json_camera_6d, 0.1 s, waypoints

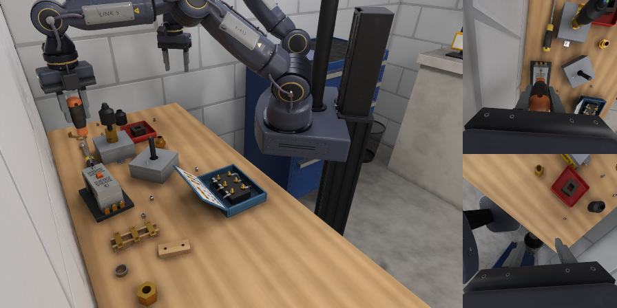R -200 -318 1159, 0 84 54, -98 -10 16, 62. L -378 -96 773, 0 85 53, 79 -32 52, 32. Base. Camera 1425, 0 -85 -53
{"right": {"position": [-0.200, -0.318, 1.159], "rotation": [-0.185, 0.526, -0.830, -0.983, -0.100, 0.155], "gripper": 0.062}, "left": {"position": [-0.378, -0.096, 0.773], "rotation": [-0.607, -0.420, 0.675, 0.795, -0.318, 0.517], "gripper": 0.032}, "base": [0.000, 0.000, 0.000]}

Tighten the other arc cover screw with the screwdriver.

{"right": {"position": [-0.201, -0.318, 1.159], "rotation": [-0.182, 0.527, -0.830, -0.983, -0.097, 0.154], "gripper": 0.062}, "left": {"position": [-0.380, -0.093, 0.777], "rotation": [0.011, -0.532, 0.847, 1.000, 0.005, -0.010], "gripper": 0.000}, "base": [0.000, 0.000, 0.000]}
